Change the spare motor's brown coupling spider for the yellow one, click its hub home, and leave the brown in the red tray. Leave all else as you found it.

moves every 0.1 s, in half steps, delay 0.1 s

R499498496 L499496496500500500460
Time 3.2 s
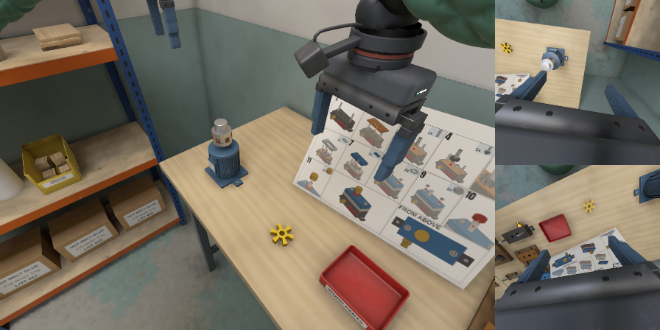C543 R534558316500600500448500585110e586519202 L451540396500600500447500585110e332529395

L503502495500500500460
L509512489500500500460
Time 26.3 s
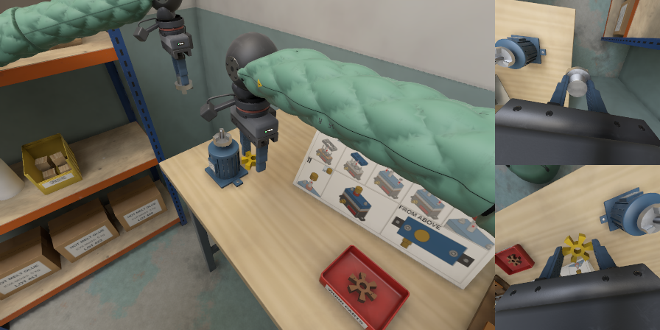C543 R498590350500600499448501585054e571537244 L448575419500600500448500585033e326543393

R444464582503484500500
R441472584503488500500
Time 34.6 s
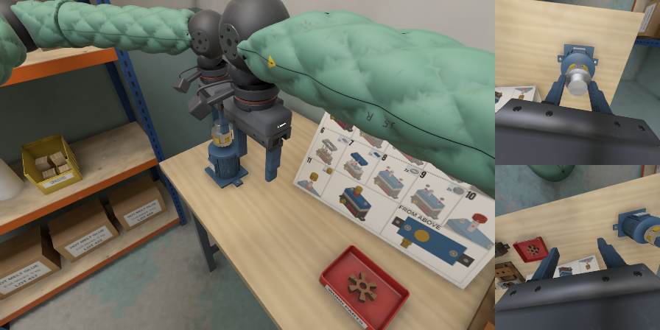C543 R500576328500600500437500578073e578530229 L478589379501600500449501586044e354532404

L502488499
L499472498
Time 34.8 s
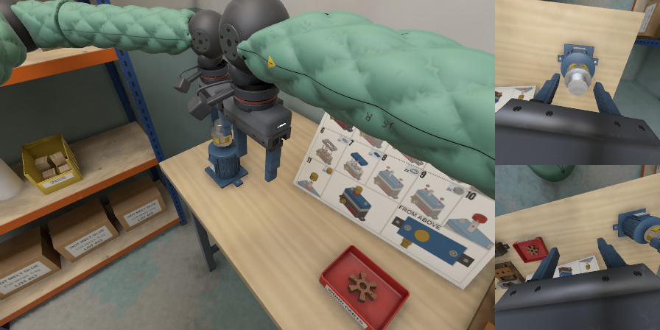C543 R500576328500600500437500578073e578530229 L478589379501600500449501586074e355532404

L496446498
L492426499
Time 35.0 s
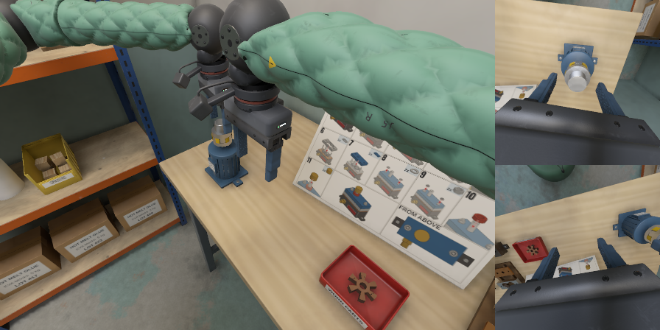C543 R501576328500600500437500578073e578530230 L478583379501600500449501586075e354531404

L472424510
L453428522
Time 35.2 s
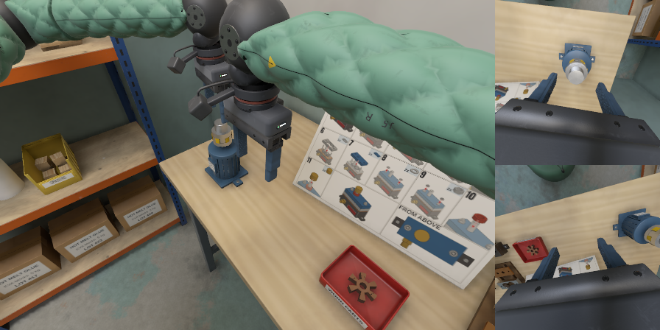C543 R501576328500600500437500578073e578530230 L476575380501600500449500586075e352531403

L441436529
L442446528
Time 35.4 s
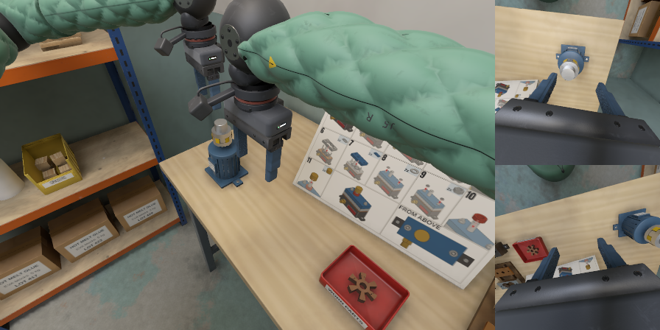C543 R500576328500600500437500578073e578530230 L469568384501600500449501586075e346532401

L456462519
L472476510
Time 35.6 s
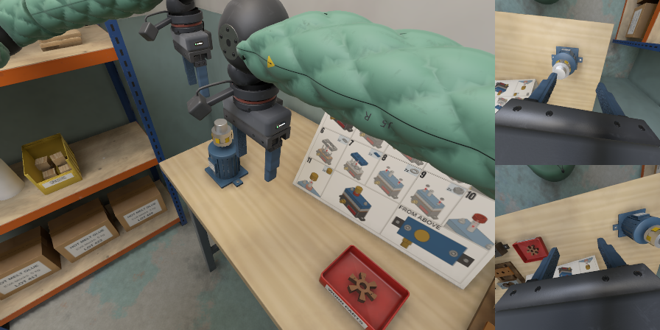C543 R500576328500600500437500578073e578530229 L464564386501600499449501586075e341534400

hold
L497494500
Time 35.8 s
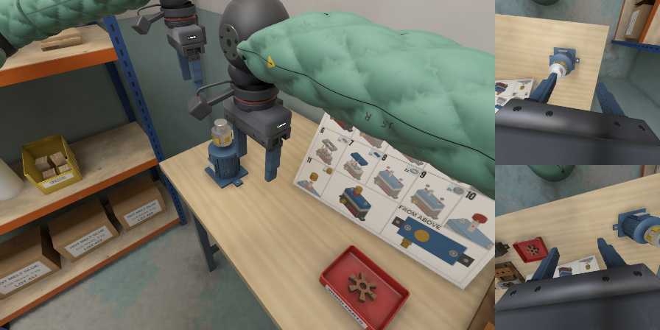C543 R500576328500600500437500578073e578530229 L463563387501600500449501586075e340534399

hold
hold
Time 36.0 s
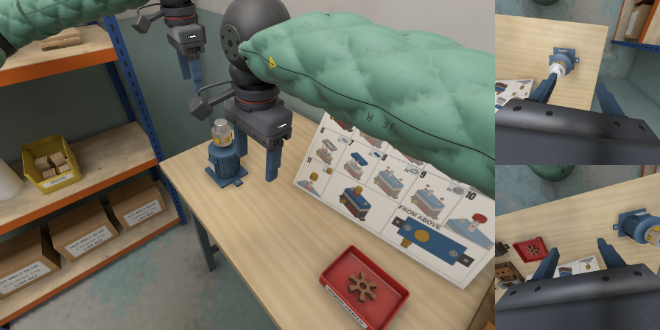C543 R501576328500600500437500578073e578530229 L463563387501600500449501586075e340534399

hold
hold
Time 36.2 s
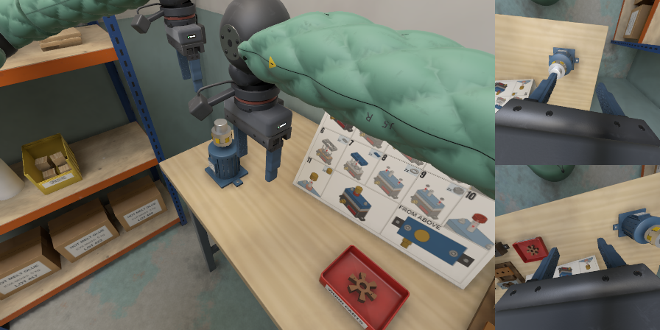C543 R501576328500600500437500578073e578530229 L463563387501600500449501586075e340534399

hold
hold
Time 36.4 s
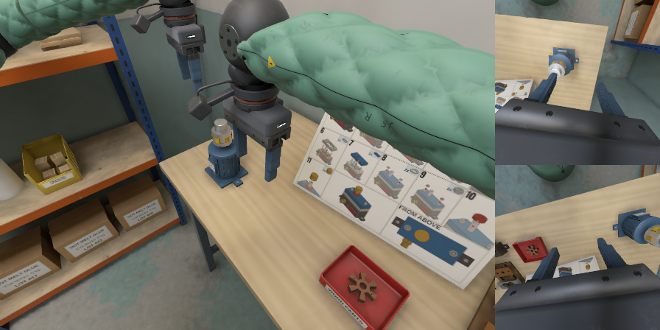C543 R500576328500600500437500578073e578530229 L463563387501600500449501586075e340534399

hold
hold
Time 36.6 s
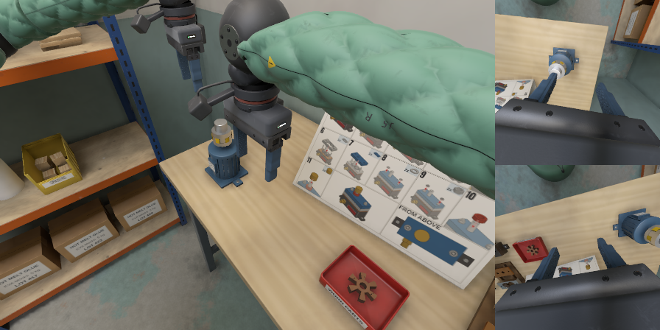C543 R501576328500600500437500578073e578530229 L463563387501600500449501586075e340534399

hold
hold
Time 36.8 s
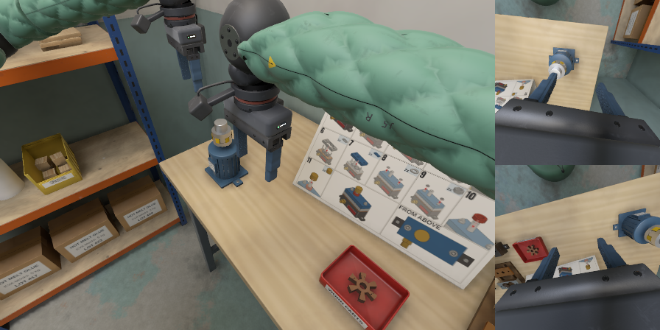C543 R501576328500600500437500578073e578530229 L463563387501600500449501586075e340534399

hold
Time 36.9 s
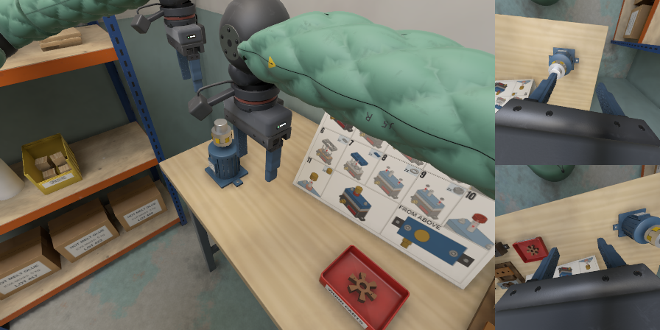C543 R500576328500600500437500578073e578530229 L463563387501600500449501586075e340534399

hold
hold
hold
hold
hold
hold
hold
hold
hold
hold
hold
hold
hold
hold
hold
hold
hold
hold
hold
hold
hold
hold
hold
hold
hold
hold
hold
L499496496
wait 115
done
